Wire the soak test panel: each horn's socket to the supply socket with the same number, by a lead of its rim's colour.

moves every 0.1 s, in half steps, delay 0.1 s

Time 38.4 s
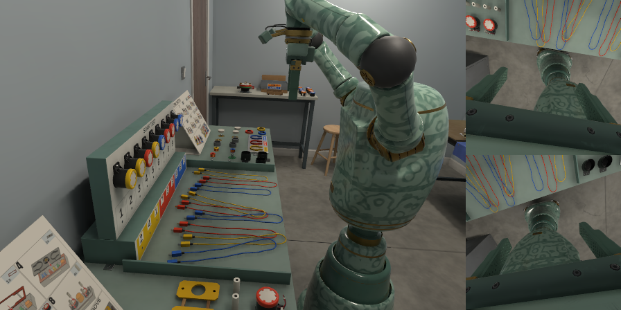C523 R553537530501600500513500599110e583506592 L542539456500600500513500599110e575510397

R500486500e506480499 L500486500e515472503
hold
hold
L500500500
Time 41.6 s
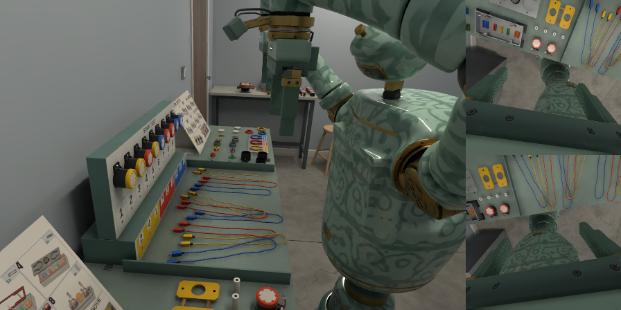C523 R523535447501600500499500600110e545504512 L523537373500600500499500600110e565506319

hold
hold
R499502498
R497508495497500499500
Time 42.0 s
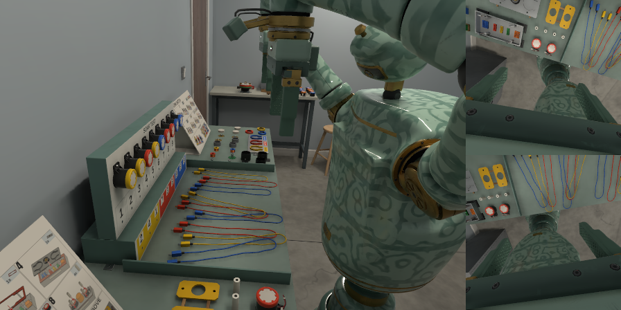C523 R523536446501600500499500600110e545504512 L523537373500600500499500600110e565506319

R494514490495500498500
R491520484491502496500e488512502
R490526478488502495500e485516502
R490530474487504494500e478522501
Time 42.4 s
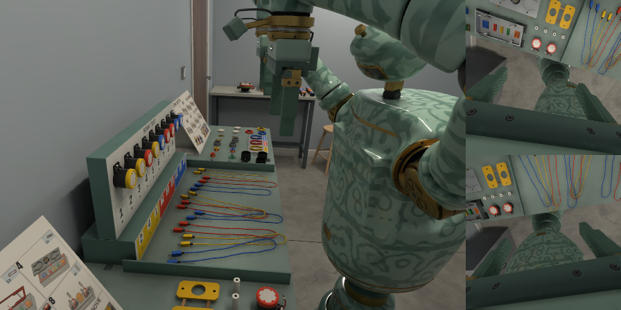C523 R522540443503600494500506600110e542506513 L523537373500600500499500600110e565506319

R490536466483504491500e473528501
R490540458480506489500e470534503
R491544452474508487500e468540504
R494544446472512484500e466546505
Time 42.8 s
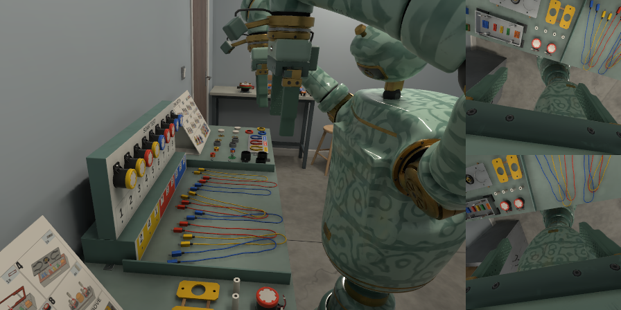C523 R519548435510598480505519598110e536513513 L523537373500600500499500600110e565506319

R500546440469516478500e466550505
R505544433465520474500e465556506
R507540427462524469500e465562508
R512532424459526461500e466568505
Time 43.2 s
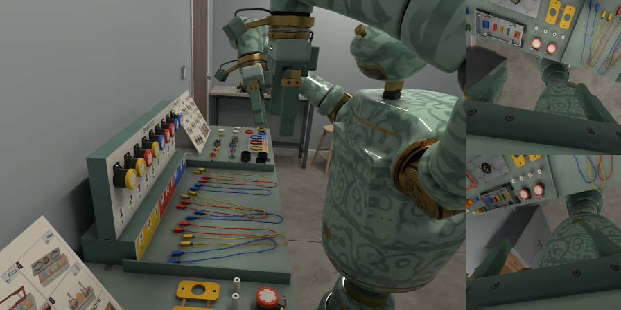C523 R520557421523587456524539589110e529524514 L523537373500600500499500600110e565506319

R514524423460532454500e469572506
R511516422459536448500e471578505
R508506424458540439500e474586508
R502498430458544430500e479590507
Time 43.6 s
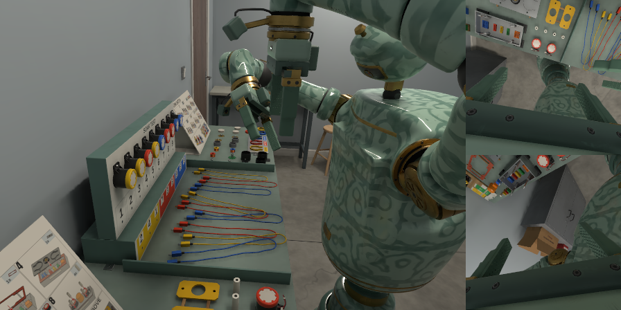C523 R522561405536559427560545566110e523540514 L523537373500600500499500600110e565506319

R491492436460548421500
R478490446462550413500
R465490458464552408500
R448492470466552400500
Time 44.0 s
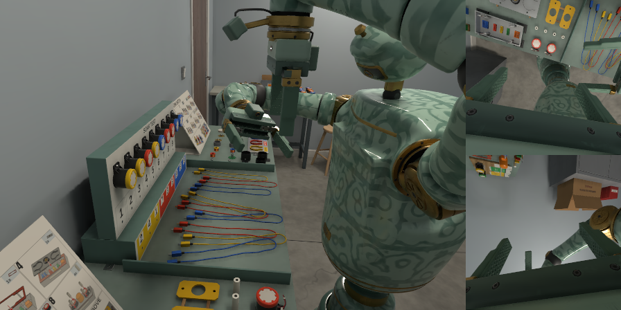C523 R518560393528516405595509530110e520559516 L523537373500600500499500600110e565506319

R436498484468552394500
R425508497469550389500
R414520510468550383500
R412532523467548381500e521578504
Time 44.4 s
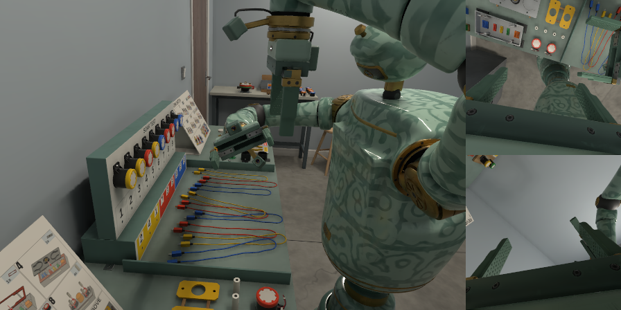C523 R503561392491486401579438502110e523577517 L523537373500600500499500600110e565506319

R414544535465546377500e524568505
R420550545462544381500e523558503
R427560550459542388500e523552503
R439568555459542395500e522546502
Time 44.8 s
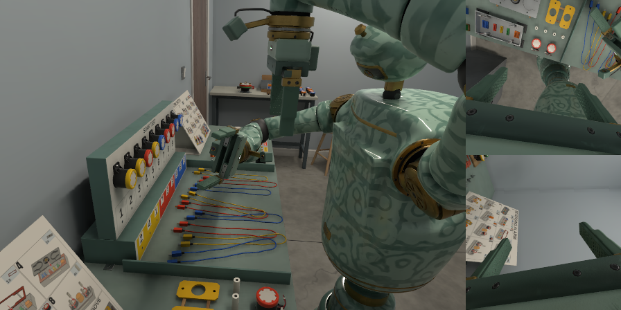C523 R486572400449488415506401510110e527589518 L523537373500600500499500600110e565506319

R450574558457542400500e522540502
R462580563457544407500e522538502
R473584566459546415500e520536503
R483586567462548421500e520532503
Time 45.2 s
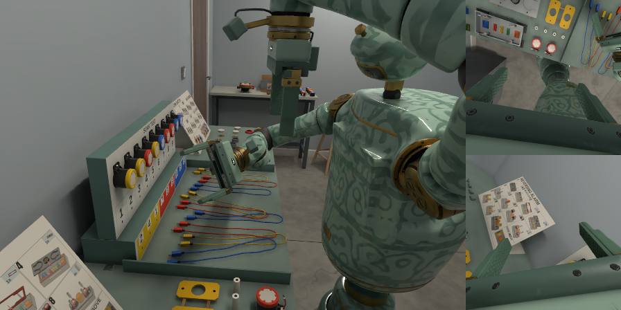C523 R478588413424509436453424545110e532597519 L523537373500600500499500600110e565506319

R493586568465548426500e521530500
R502584568467548434500e522528502
R511582568471550441500e519526501
R516576565475548448500e519524501
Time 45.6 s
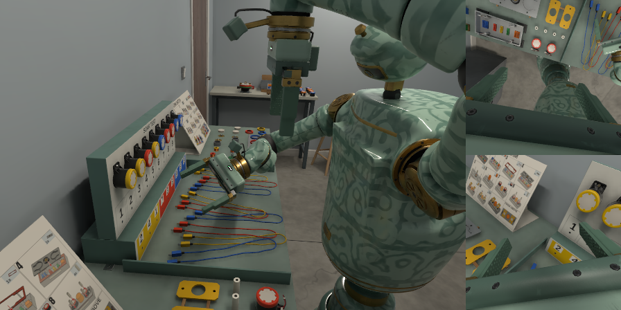C523 R478606427417536458446465576110e536603519 L523537373500600500499500600110e565506319

R521570562479546455500e519522501
R524562558482544460500e517520502
R526554554487540466500e514518501
R526548550490536471500e514516501
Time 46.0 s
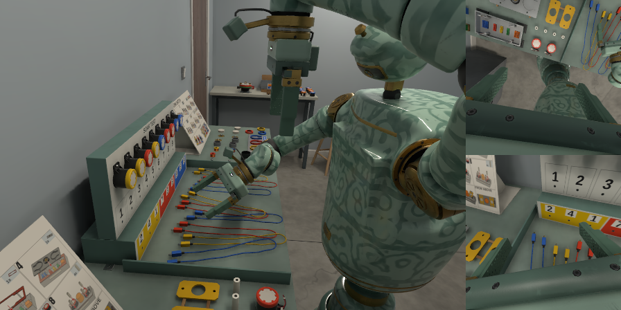C523 R484621440421558480469491595110e540608520 L523537373500600500499500600110e565506319

R525540543491532475500e514514501
R522532538493530479500e512512500
R521526534496524484500e509510500
R518520527498520488500e507508501
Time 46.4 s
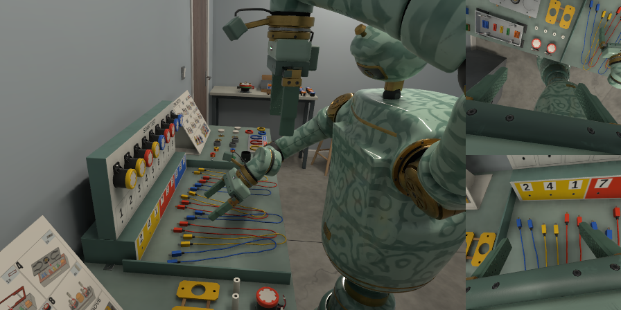C523 R488627447426567490485498599110e543610521 L523537373500600500499500600110e565506319

R515516522497516490500e507506501
R511512515499512494500e504504500
R508506509500506496500
hold
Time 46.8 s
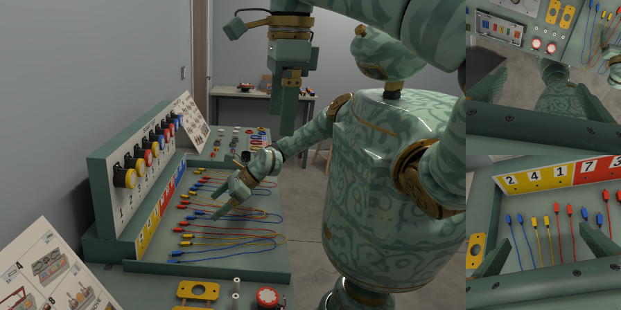C523 R490630450429571496494500600110e544611521 L523537373500600500499500600110e565506319

hold
R494514501500500500475
R487532501500502500460
R479548500502502499460
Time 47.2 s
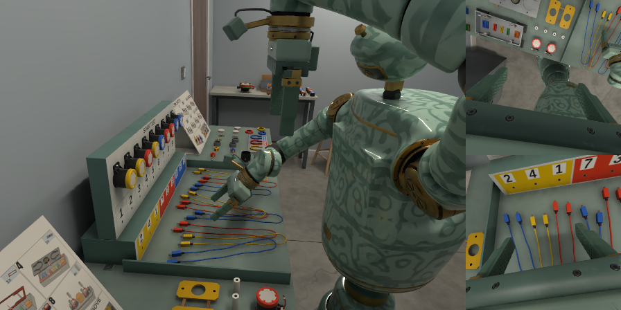C523 R489633451430571496495500600071e545611521 L523537373500600500499500600110e565506319

R478552498502500499460
R482546501502500499463
R487534501
R493518499
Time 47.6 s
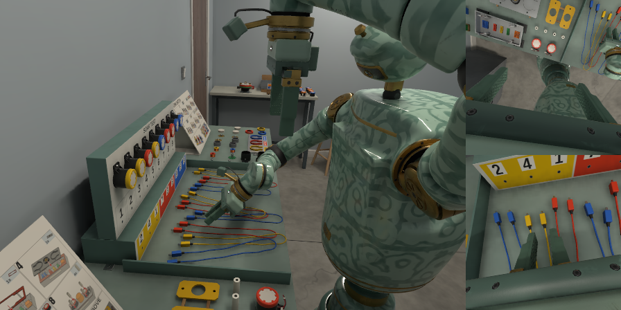C523 R485642451430572497495499600021e545612521 L523537373500600500499500600110e565506319

hold
hold
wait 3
R501498502
hold
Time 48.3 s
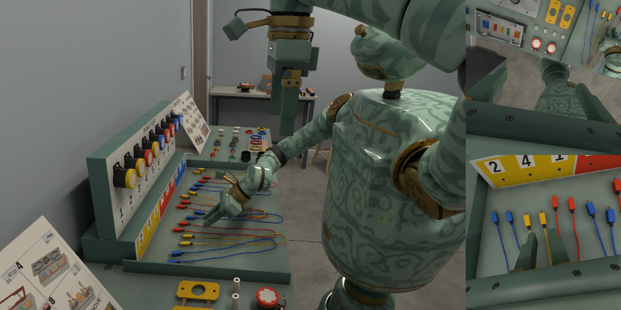C523 R485643451430571497495499600021e545612521 L523537373500600500499500600110e565506319

hold
R502498499
hold
R497502499
R479516500e491490500
R460534498497500499500
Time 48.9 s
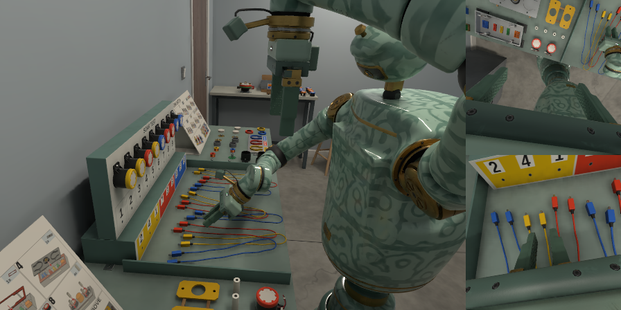C523 R483644450430571497495499600021e545612521 L523537373500600500499500600110e565506319

R445548497
R442552496
R452542497
R469530499
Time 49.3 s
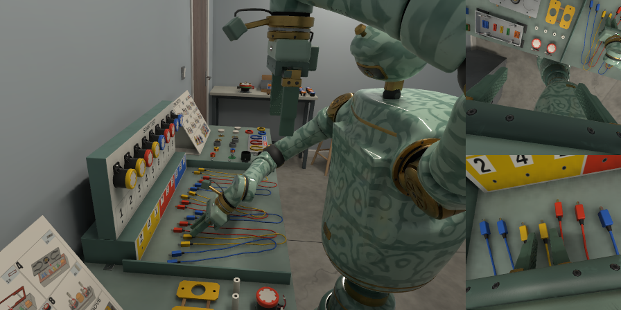C523 R472654450430572497495500600021e542611517 L523537373500600500499500600110e565506319

R486516499
hold
hold
R503498501500500500479
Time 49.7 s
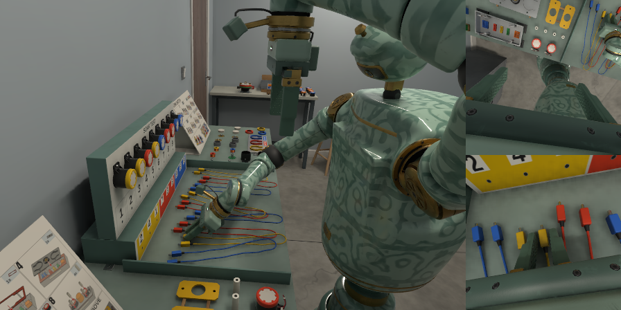C523 R470656450430572496495500600021e542611516 L523537373500600500499500600110e565506319

hold
R500500500
hold
R500496500
R500480500
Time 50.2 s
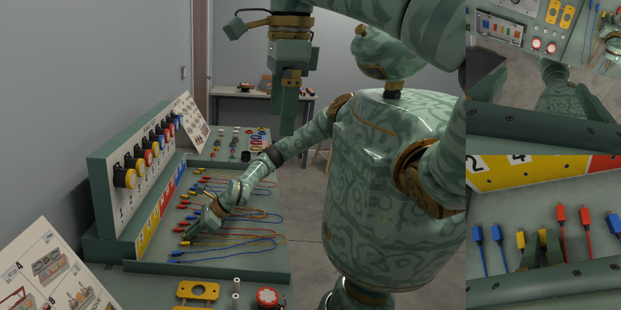C523 R470656450430572497495500600012e542611516 L523537373500600500499500600110e565506319

R500456500e488486507
R499430498e482478505
R496414498e478476501
R476408495500502500500e471470489
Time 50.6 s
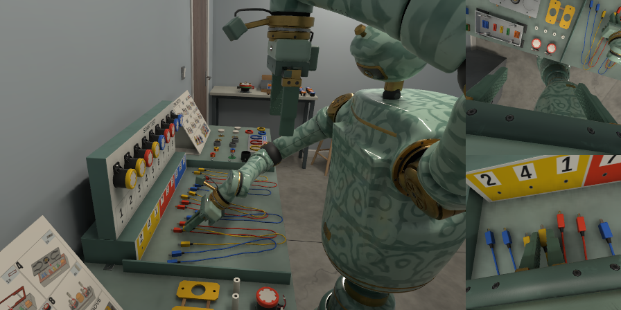C523 R470643449430572496495500600012e539607517 L523537373500600500499500600110e565506319

R453420494500504500500e463468475
R426444491500508500500e459466461
R410468491500510500500e459468452
R401480492501510502500e459466445
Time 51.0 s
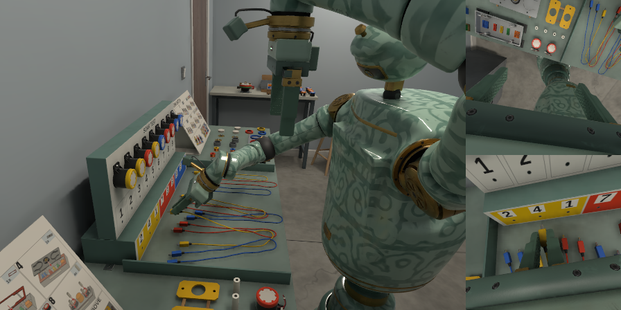C523 R456631448431572500500500600012e530600510 L523537373500600500499500600110e565506319

R404488493501508502500
R423492493499506503500
R444494495498504501500
R469496499
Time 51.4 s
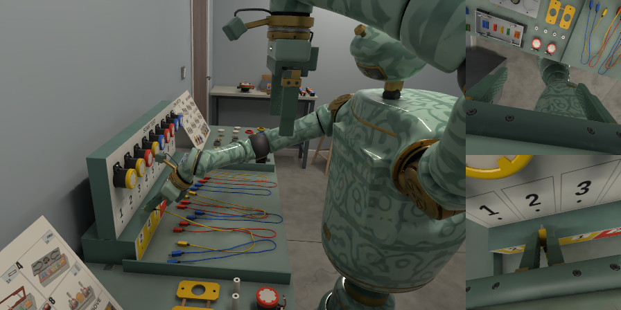C523 R439630446431572504505500600012e525595499 L523537373500600500499500600110e565506319

R490498499501502502500
R500500500
hold
hold
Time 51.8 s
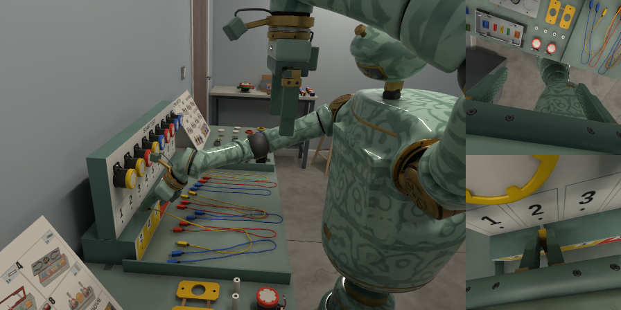C523 R438630446430572504506499600012e524594498 L523537373500600500499500600110e565506319

hold
R493500499
R486500499499500503500
R481500499
R482500501
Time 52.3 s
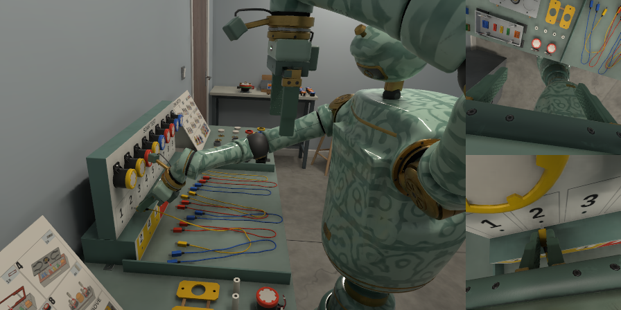C523 R435630446430571504506500600012e524594497 L523537373500600500499500600110e565506319

R483498503
R483498503
R485498502
hold
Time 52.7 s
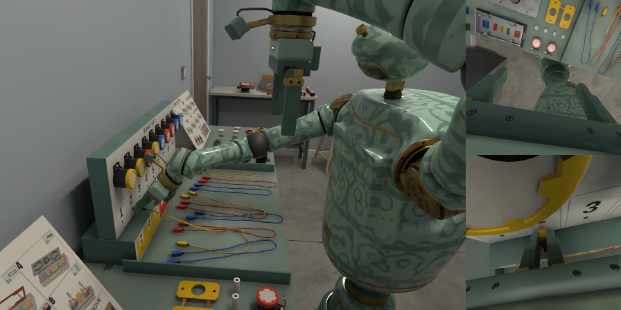C523 R434630446430572504506500600012e523592495 L524537373500600500499500600110e565506319

hold
hold
R485500502
R478500501
R476500502
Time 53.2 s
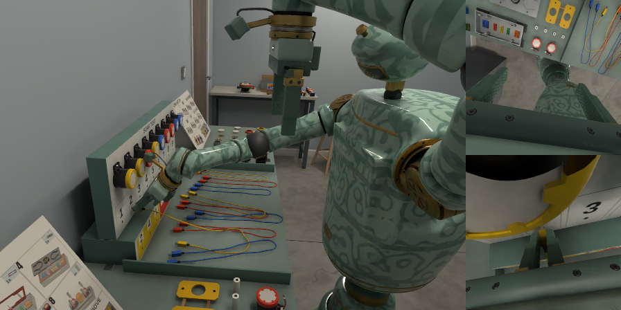C523 R433630446431572504506499600012e523592494 L524537373500600500499500600110e565506319

R476500502
hold
hold
hold
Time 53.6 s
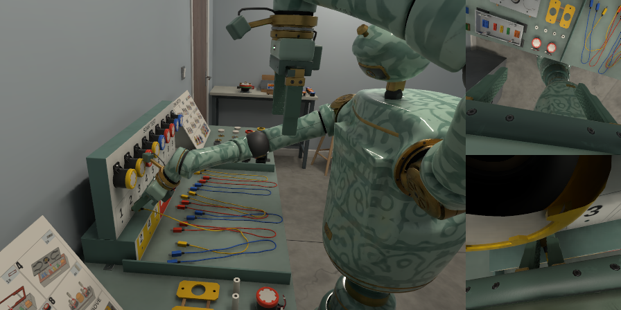C523 R432630446431572504506499600012e523592494 L524537373500600500499500600110e565506319

R493500499
R503500501
R504500500
hold
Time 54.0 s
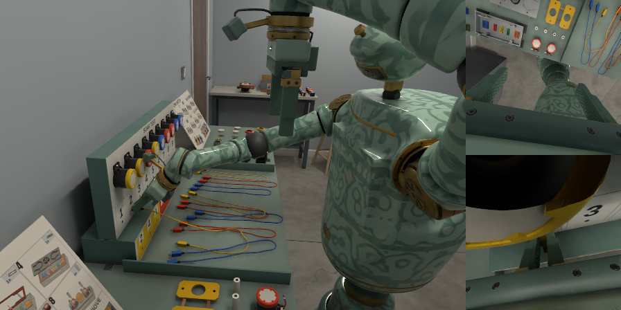C523 R432630446430571504506500600012e523593495 L522537373500600500499500600110e565506319

hold
hold
R503500498500500500510
R504500500500500500509
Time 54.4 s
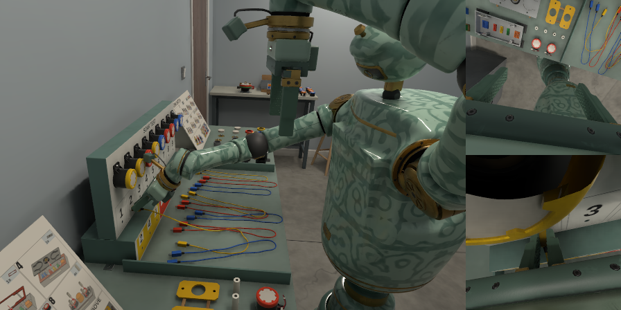C523 R432630446429571504506500600017e523593495 L523537373500600500499500600110e565506319

hold
hold
R504496500
R524482498e501498518
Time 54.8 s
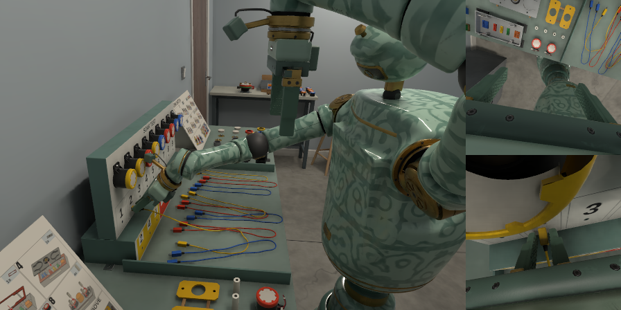C523 R433630446429571504506500600021e523593495 L523537373500600500499500600110e565506319

R549470497
R581480500
R603498508
R607514531502504499500
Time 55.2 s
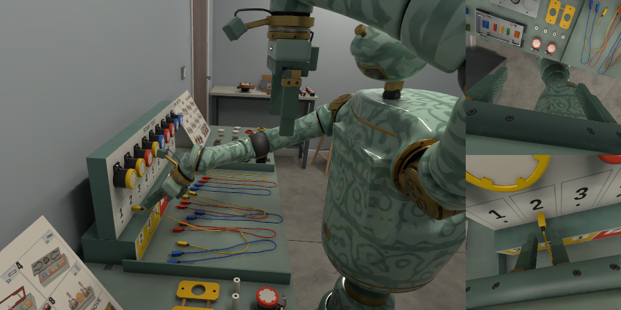C523 R451627447429570504505500600021e527598504 L523537373500600501499499600110e565506319

R597522558501508497500e546536568
R590526573501510497500e551530577
R586528582499512498500e556524579
R584530583499512498500e561520578
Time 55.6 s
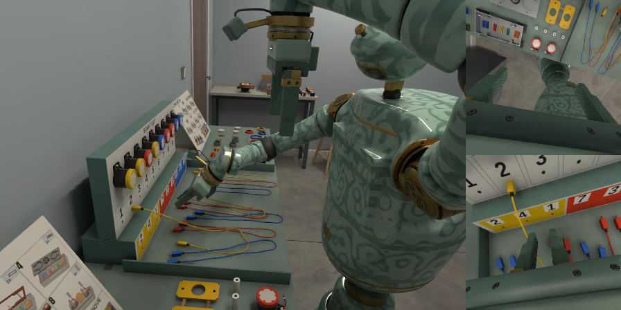C523 R469632462430571509513500599021e538605520 L523537373500600501499499600110e565506319

R581534583502510499500
R579540579502508499500
R576544577
R561540562
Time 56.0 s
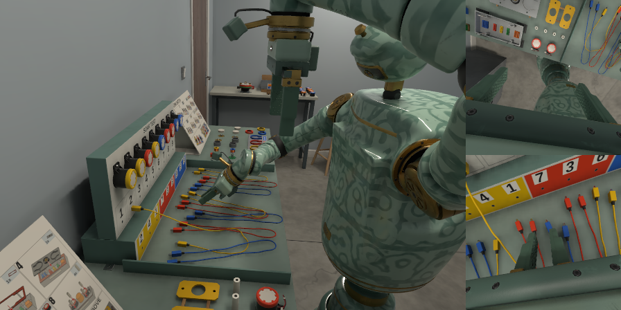C523 R483639476431571512517500599021e552606536 L523537373500600501499499600110e565506319

R544534544
R524520523
R509508508
hold
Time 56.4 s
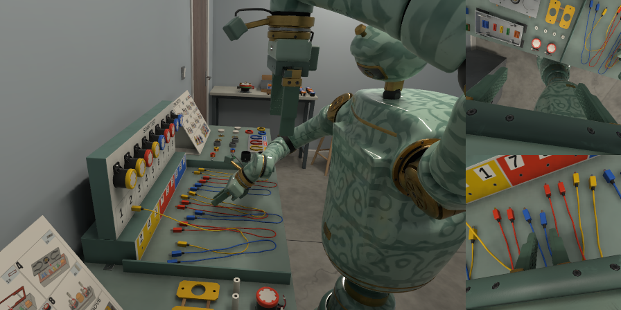C523 R489644482431571512517500599021e558605542 L523537373500600500499500600110e565506319

hold
R480514505500504500500
R458532508502506499500e480502486
R443546509502506499500
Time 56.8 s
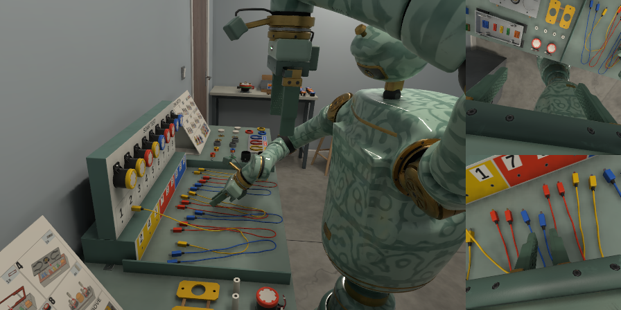C523 R485647483432572514519499598021e557606540 L523537373500600500499500600110e565506319

R441550510
R455542510500502500500
R472530507
R488516502
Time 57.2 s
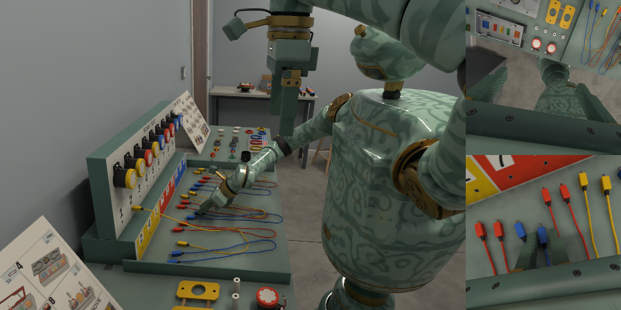C523 R475656485432572516521499598021e553607536 L523537373500600500499500600110e565506319

hold
hold
R501498502500500500479
hold
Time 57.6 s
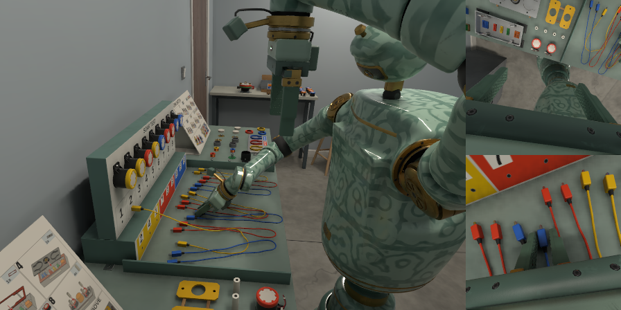C523 R475657485432572516521499598012e553607536 L523537373500600500499500600110e565506319

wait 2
R502496499
R503476501
R504450502
R505422504e492472518
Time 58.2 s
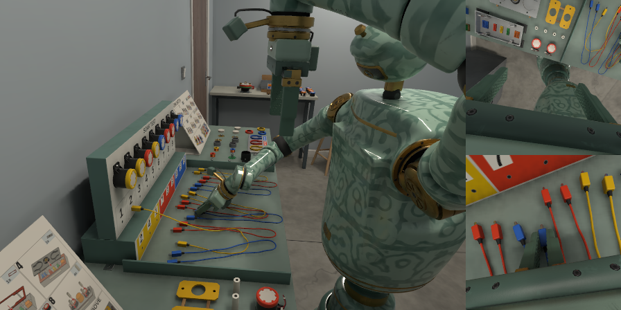C523 R475652486432572516521499598012e553606537 L523537373500600500499500600110e565506319

R498406508500498500500
R474408519500494500500
R446422531500490500500
R420448541500488500500
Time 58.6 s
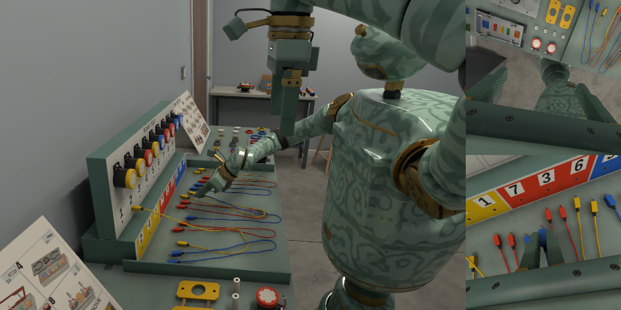C523 R472636488432572513518499598012e550598541 L523537373500600500499500600110e565506319

R406472544500486500500
R397488542498486501500
R401492536499488503500
R416494527e466484476
